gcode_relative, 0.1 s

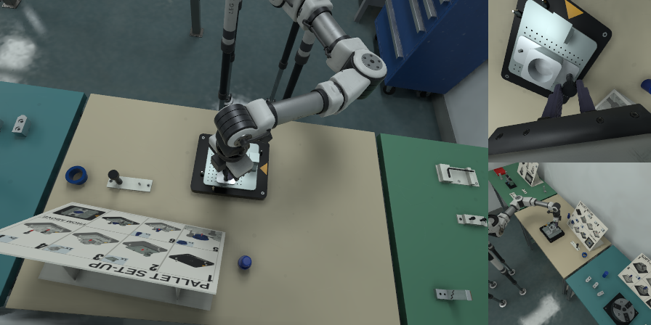R 762 -104 104, 0 0 -100, 74 67 0, 25. Base. Camera 1048 -114 777, -42 7 -90, -8 99 11

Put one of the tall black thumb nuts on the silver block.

G91 G1 X0.0 Y0.0 Z0.0 A0.0 B0.0 C0.0 S39.9
